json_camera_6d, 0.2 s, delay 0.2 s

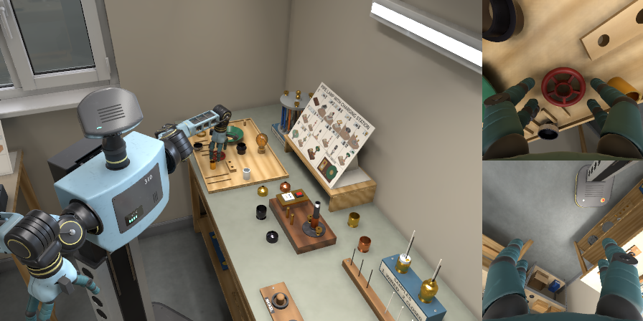R -366 308 844, 0 80 60, 51 -51 69, 112, tips 19 -66 131, 19 66 131, -19 66 131, -19 -66 131. L -111 -41 1967, -11 77 63, -28 58 -76, 80, tips 19 48 131, 19 -48 131, -19 -48 131, -19 48 131. Base. Camera 1175, 0 -80 -59
{"right": {"position": [-0.366, 0.308, 0.844], "rotation": [-0.862, -0.304, 0.406, 0.507, -0.512, 0.693], "gripper": 0.112, "thumb": [0.019, -0.066, 0.131], "index": [0.019, 0.066, 0.131], "middle": [-0.019, 0.066, 0.131], "ring": [-0.019, -0.066, 0.131]}, "left": {"position": [-0.111, -0.041, 1.967], "rotation": [0.953, 0.261, -0.157, -0.284, 0.581, -0.763], "gripper": 0.080, "thumb": [0.019, 0.048, 0.131], "index": [0.019, -0.048, 0.131], "middle": [-0.019, -0.048, 0.131], "ring": [-0.019, 0.048, 0.131]}, "base": [0.000, 0.000, 0.000]}

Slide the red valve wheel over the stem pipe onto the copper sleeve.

{"right": {"position": [-0.366, 0.308, 0.844], "rotation": [-0.862, -0.304, 0.406, 0.507, -0.512, 0.693], "gripper": 0.112, "thumb": [0.019, -0.066, 0.131], "index": [0.019, 0.066, 0.131], "middle": [-0.019, 0.066, 0.131], "ring": [-0.019, -0.066, 0.131]}, "left": {"position": [-0.111, -0.031, 1.973], "rotation": [0.951, 0.269, -0.152, -0.286, 0.580, -0.762], "gripper": 0.080, "thumb": [0.019, 0.049, 0.131], "index": [0.019, -0.048, 0.131], "middle": [-0.019, -0.047, 0.131], "ring": [-0.019, 0.047, 0.131]}, "base": [0.000, 0.000, 0.000]}
